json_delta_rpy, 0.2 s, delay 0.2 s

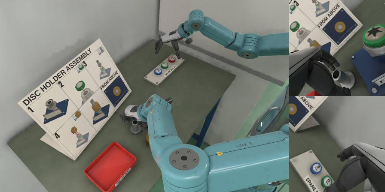R 643 -105 982, 0 0 -100, 98 22 0, 96, tips 15 -12 123, 21 106 124, 4 106 125. L 548 280 900, 0 0 -100, -100 -8 0, 60, tips 15 -9 124, 21 -84 125, 4 -84 125. Camera 232 637 1607, 40 -53 -75, -80 -60 0

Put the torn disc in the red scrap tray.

{"left": {"position": {"x": -0.3, "y": -7.6, "z": 32.4}, "rotation": {"roll": 0.0, "pitch": 0.0, "yaw": -0.3}}}
